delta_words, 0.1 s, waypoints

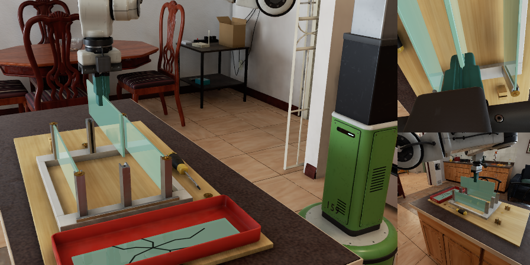R -236 312 1064, 0 100 0, -90 0 -43, 5. Base. Camera 551, 0 35 94, 100 -1 0

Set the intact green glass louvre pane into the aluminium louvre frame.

R left 1 down 5 tipaway 0 close 5 B500500500
